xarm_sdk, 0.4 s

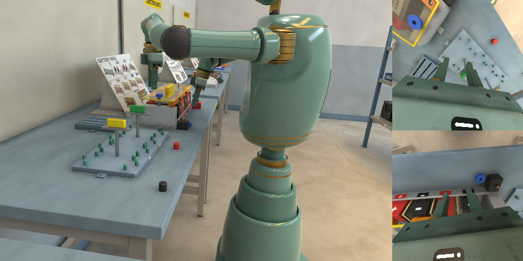R 364 -115 95, 23 3 -97, -17 99 -1, 40. L 488 133 203, 1 -1 -100, -50 86 -1, 40. Base. Camera 153 1243 397, 14 -94 -30, -99 -16 5
right.set_servo_cartesian([364.2, -114.8, 94.8, -179.5, 13.2, -170.1])
right.set_gripper_position(311)
left.set_servo_cartesian([488.1, 133.5, 202.9, -179.3, 0.3, -149.9])
left.set_gripper_position(309)
base.move(0.0, 0.0, 0.0)

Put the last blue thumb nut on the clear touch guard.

right.set_servo_cartesian([369.9, -65.1, 70.3, -180.4, 16.0, -136.3])
right.set_gripper_position(334)
left.set_servo_cartesian([488.0, 133.4, 202.9, -179.3, 0.2, -149.9])
